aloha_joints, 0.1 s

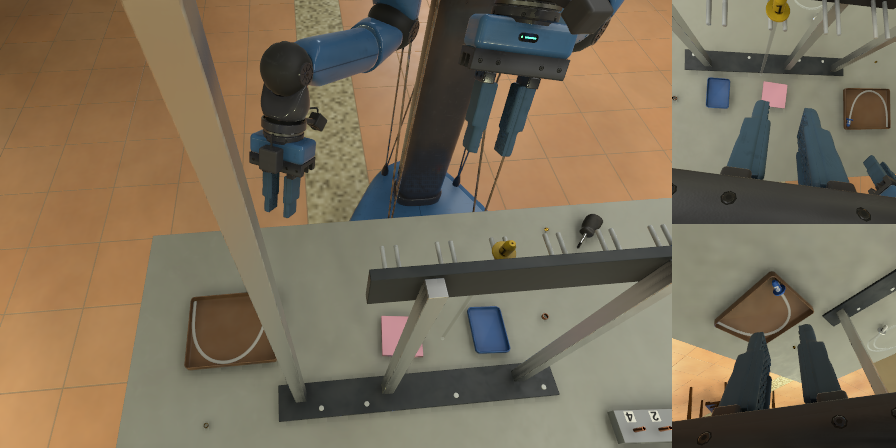R joints 40 -6 118 11 -86 -9, 413 -441 212, 44 -13 -89, 47 88 10, 26. L joints -48 38 101 -17 -112 -148, 514 -182 454, 49 -15 -86, -14 -99 9, 26. Torso joints 788. Camera 833 -374 794, -54 4 -84, 7 100 0
[-0.843, 0.667, 1.762, -0.291, -1.946, -2.588, 0.28, 0.695, -0.111, 2.058, 0.184, -1.500, -0.155, 0.28, 0.788]

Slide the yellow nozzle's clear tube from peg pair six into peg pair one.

[-0.858, 0.655, 1.787, -0.302, -1.960, -2.579, 0.28, 0.695, -0.110, 2.057, 0.183, -1.499, -0.154, 0.28, 0.788]
